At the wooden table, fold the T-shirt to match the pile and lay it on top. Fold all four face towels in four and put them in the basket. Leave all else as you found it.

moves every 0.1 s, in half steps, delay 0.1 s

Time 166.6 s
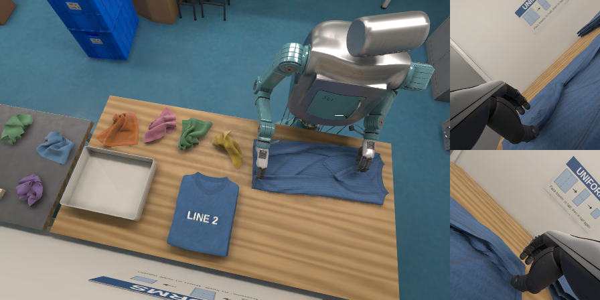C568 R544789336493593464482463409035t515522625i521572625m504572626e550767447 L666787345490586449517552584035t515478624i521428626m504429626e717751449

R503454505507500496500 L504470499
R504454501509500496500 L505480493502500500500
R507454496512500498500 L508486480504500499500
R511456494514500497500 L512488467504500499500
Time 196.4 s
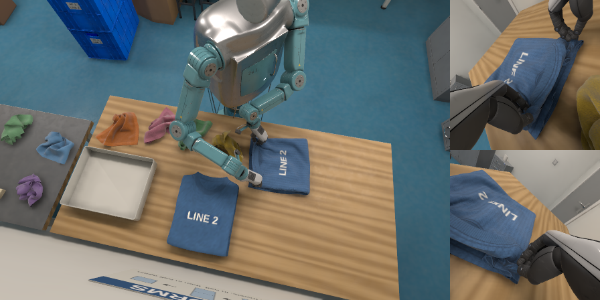C568 R533789325500600500595500469002t514540623i521556625m504558625e453743373 L539789380482598508412480544000t517455622i521441625m504444624e581738435

Lt498513503i500498500m500495501
Lt498511502m500497501
Rt500496500i500505500m500504500 Lt500507501i500494501m500496501
Lt500504500i500493501m500496500
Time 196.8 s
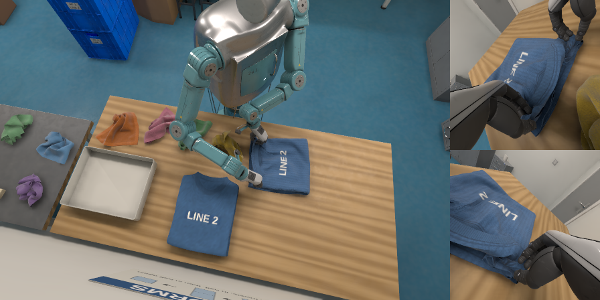C568 R533789325500600500595500469013t515533624i521561625m504561625e453743373 L539789380482598509412480544015t515469625i521439625m504439625e581738435

Li500493501
Li500495500
hold
hold
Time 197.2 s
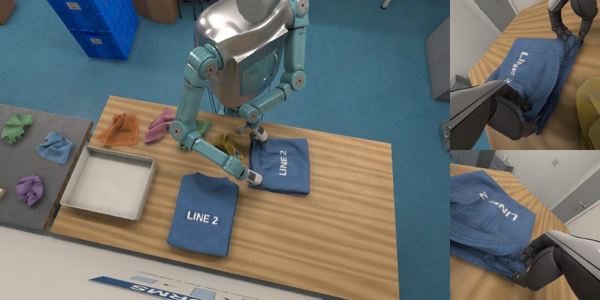C568 R534789325500600500595500469021t515529624i521565625m504565625e453743373 L539789380482598509412480544022t515471625i521433626m504435625e581738435

Rt500495500i500504500m500504500 Lt500505500i500494500m500496500
hold
Lt500504500m500496500
Li501500500
Rt500496500i500504500m500504500 Lt500504500i500499500m500496500
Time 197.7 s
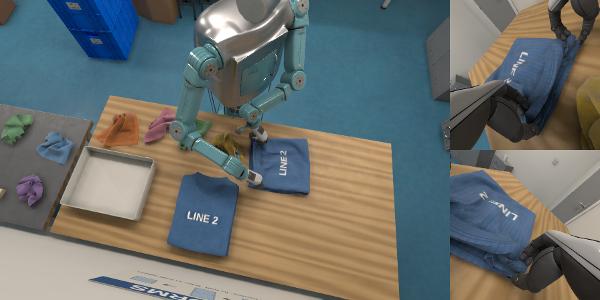C568 R534789325500600500595500469030t515524624i521569625m504569625e453743373 L539789380482598509412480544032t515476625i521427625m504431625e581738435

hold
Li500499500
hold
Rt501498500i500502500m500502500 Lt501502500i500499500m500498500
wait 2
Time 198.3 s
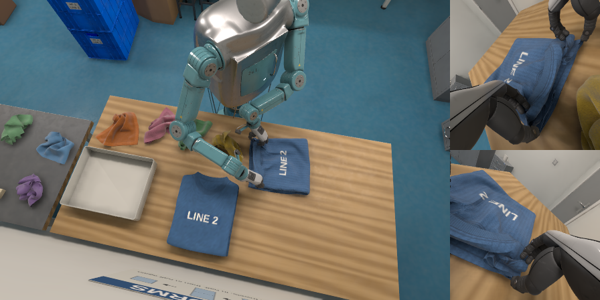C568 R534789325500600500595500469039t515520624i521574625m504574625e453743373 L539789380482598509412480544039t515480625i521426625m504426625e581738435

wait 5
R502492500 L500492500
R502480502 L502480500
R504468501 L506468501e515482485
R508462500 L508462500e524472479
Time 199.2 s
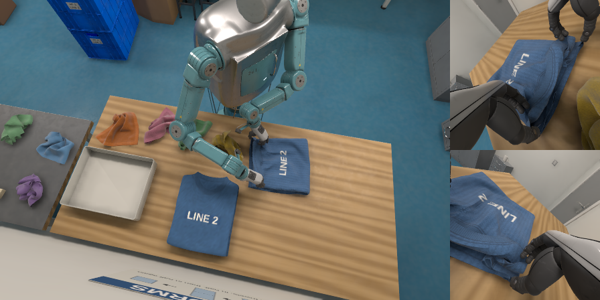C568 R534786325500600500595500469040t515519624i521574625m504574625e453742373 L540787380482598509412480544040t515481625i521426625m504426625e581737434

R514462497 L512462500e526470477
R516464499t500498500i500502500m501502500 L516464499t500502500i500498500m500498500e526470478
R520468500 L520468498499500496500e525468481
R526472499500498498500t500497500i500503500m500503500 L524472499498498492500i500498500m500498500e523468483
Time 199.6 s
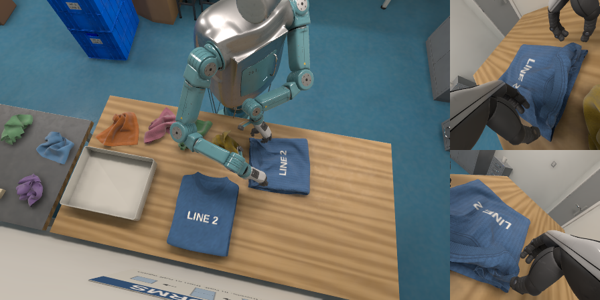C568 R537779325500600500595500469041t515519624i522575625m504575625e455741370 L542779379482598508412480544041t515481625i521425625m504425625e587731430

R536476499t500497500i500503500m500503500 L535474499496494491500t500503500i500497500m500497500e524476489
R549478499500496500500 L547476499495492487500e527484495
R562478496500496500500t500496500i500504500m500504500 L561478498495494487500t500505500i500495500m500495500e536482499
R573480496500496500500t500497500i500502500m500502500 L571480496495494487500t500502500i500498500m500498500e545474499
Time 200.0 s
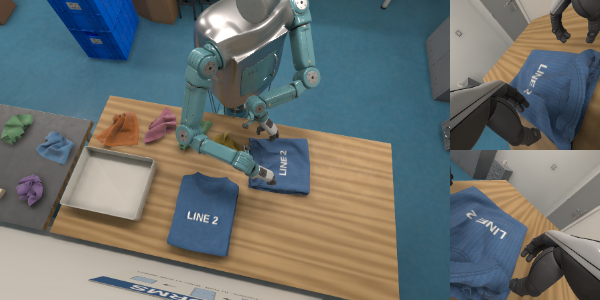C568 R546773324500600500596500471047t515516624i522578625m504578625e461741367 L551773379490599504409489541047t515484625i521422625m504422625e592726428

R573484496500496500500t500495500i500505500m500505500 L571484496495494487500t500505500i500495500m500495500e547472501
R569488497t500498500i500502500m500502500 L565488497496494489500t500502500i500498500m500498500e542478504
R555492497500498498500t500496500i500504500m500504500 L552492496496496493500t500504500i500496500m500496500
R538494499 L538496497497496495500
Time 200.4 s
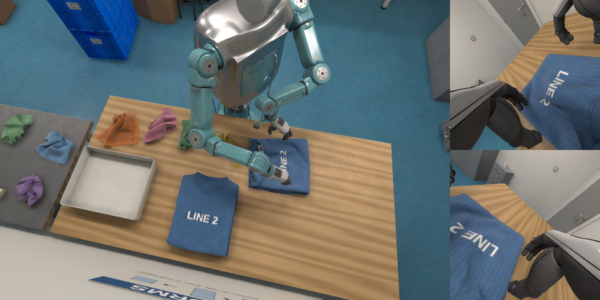C568 R560770324500600500596500473055t515512624i522582625m504582625e475740363 L566770378499600501407498537055t515488625i521418625m504418625e602721428

R518498500 L520498498499498496500
R506498499
L500500500
hold
R502500500 L502500502
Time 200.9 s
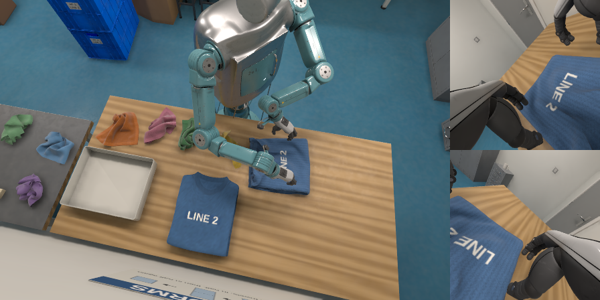C568 R564770323501600500596499474060t515509624i522584625m504584625e480740362 L570770378501600500407501536059t515490625i521416625m504416625e605720429

R518500498500498502500 L518500500500498502500
R538502497501496504500 L540502498500494502500e532484508
R560504494501494504500 L564504495501490504500e547466509
R574506493501494504500 L578506495501488506500e556460513
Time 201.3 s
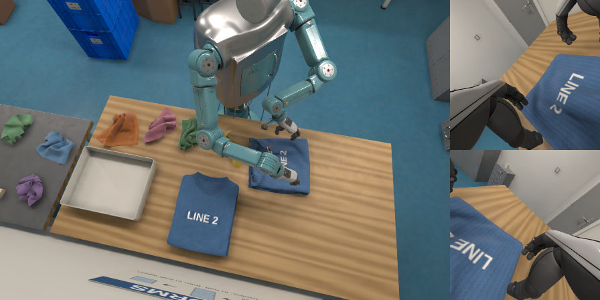C568 R569770323499600500597501476060t515509624i522584625m504584625e484739361 L575770378500600500406500533059t515490625i521416625m504416625e608719430

R576508493501494506500 L579508497501486506500e551472519
R572510492499494506500 L573512496501486506500e539488523
R567512491499494504500 L566514495501486506500
R562516492501494504500 L560516494501486506500
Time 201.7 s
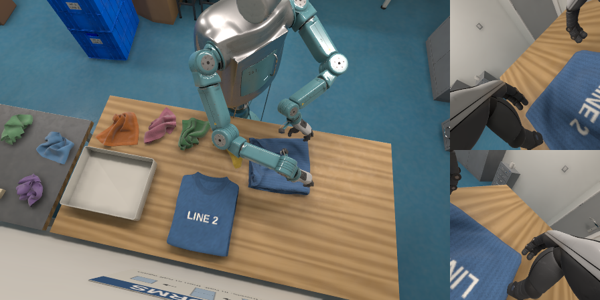C568 R585772321495600501598505480060t515509624i522584625m504584625e501733360 L591772377495600501403495524059t515490625i521416625m504416625e618713434

R555522491501494504500 L554522493501490504500
R551528490 L546530493500492502500
R541538492498498500500 L535538493
R531544494 L527542495
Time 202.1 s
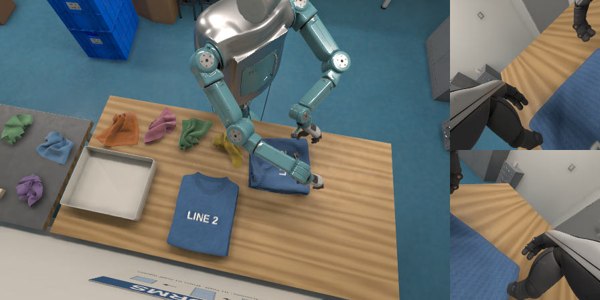C568 R596777319492600502598508484060t515509624i522584625m504584625e517724361 L602777376492600501402492516059t515490625i521416625m504416625e622714438

R524540495500500500500 L520538496500500500500
R512530500e562430516 L512530500
Re535456511 L506516499
R498506498498500500500
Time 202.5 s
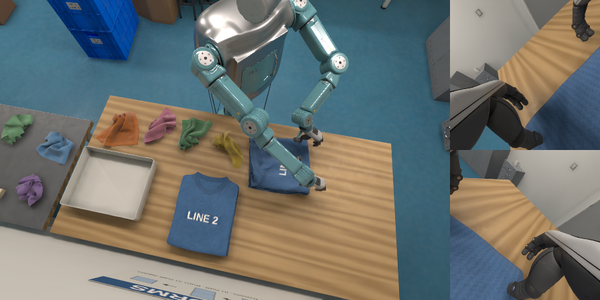C568 R601785319492600502598508484060t515509624i522584625m504584625e530711365 L606785375492600502402492516059t515490625i521416625m504416625e621717439

hold
hold
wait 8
R500502500
Re504496501 L500502500e497514505
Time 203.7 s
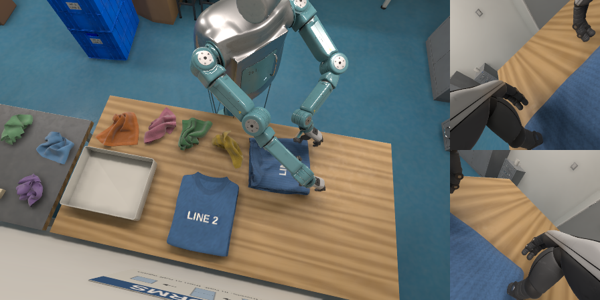C568 R600785319492600501598508484060t515509624i522584625m504584625e531710365 L605785375492600501402492516059t515490625i521416625m504416625e621718439

R500504500 L500504500e496524509
Re506492501 L500504502e496524509
R500504500e506490499 L500504500e495522507
R500504502e508492500 L500506500e495524507
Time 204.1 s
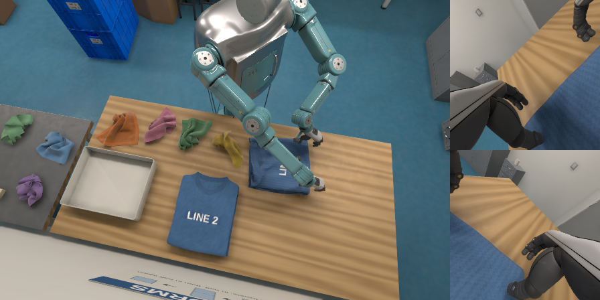C568 R600785319492600501598508484060t515509624i522584625m504584625e532709365 L605786375492600501402492516059t515490625i521416625m504416625e621721441

R500508500e506496501 L498508500e493524507
R500508498e504498499 L500506500e495524505
R502508500e501500496 L500508500e495524505
R502508500e499502494 L500508500e493524505
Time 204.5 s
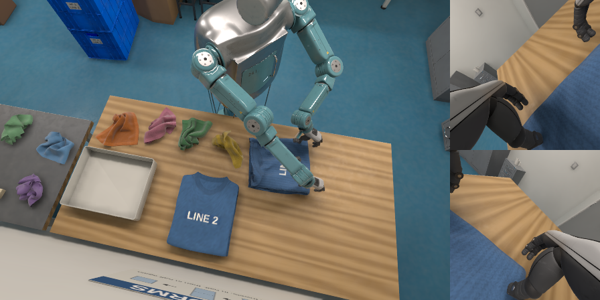C568 R600787319492600501598508484060t515509624i522584625m504584625e533708365 L605787375492600501402492516059t515490625i521416625m504416625e619727442

R502508500e499506494 L500508500e493526505
R500510498e499508494 L500510500e493526505
R500512500e499510496 L500510500e495528505
R500514500e502512498 L500510500e493526505
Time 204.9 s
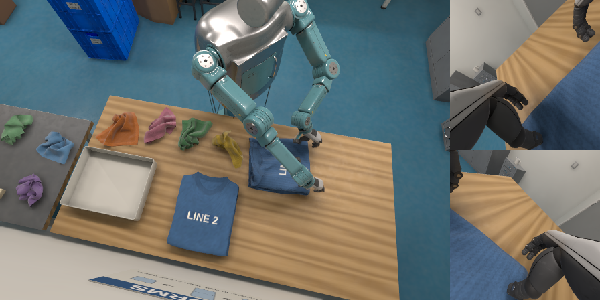C568 R600789319492600501598508484060t515509624i522584625m504584625e533709364 L605789375492600501402492516059t515490625i521416625m504416625e618732443

R500514500500500502500e502514498 L500510500e493526504
R500516500e502514498 L498512500e493526504
R500516500e502514498 L500510500e493526504
R500514500502500500500e502512498 L500510500e493526504
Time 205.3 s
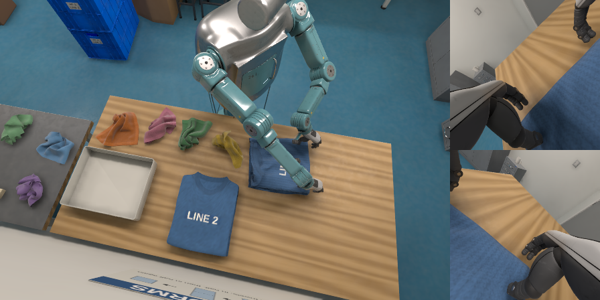C568 R600792319491600501598509484060t515509624i522584625m504584625e533712363 L605791375492600501402492516059t515490625i521416625m504416625e617737444

R500516500e502514498 L500510500e493526504
R500516500e502514498 L500512500e491526504
R500516500e502512500 L500512500e491524504
R500516500500500502500e502514500 L500510498e490522502
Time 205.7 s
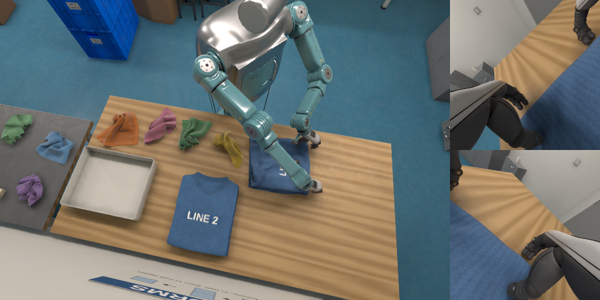C568 R601795319491600502598509484060t515509624i522584625m504584625e534715363 L605793375492600501402492516059t515490625i521416625m504416625e615743445

R498518502e502514498 L500510500e490524502
R500500500500500500500e500498500 L502498500e502494500
Rt501502501
Ri499500500
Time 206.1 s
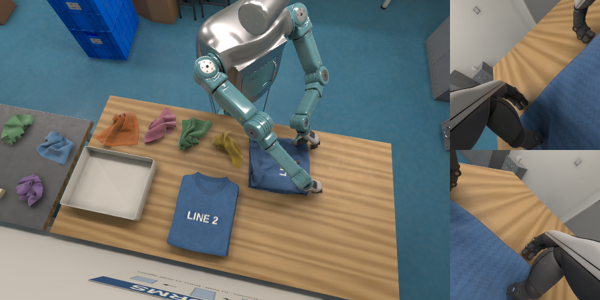C568 R601796319491600502598509484061t515508624i522584625m504584625e534715363 L605794375492600501402492516059t515490625i521416625m504416625e614746446

Rt501502500
Rt501502500
hold
R500504500 L500504500
R500506500 L500506500
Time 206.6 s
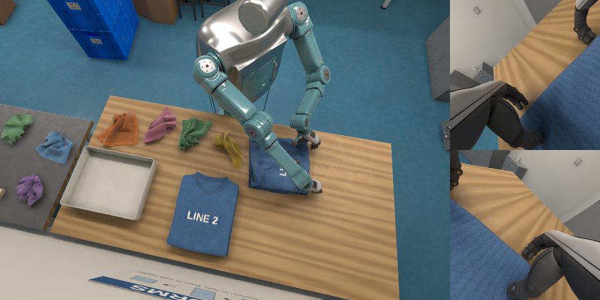C568 R601796319491600502598510484060t515509624i521584625m504584625e534715363 L606794375492600501402492516059t515490625i521416625m504416625e614745446

L498508500
R498506500t501502500 L498508500
R498508500 L500508500
L500508498t500501500
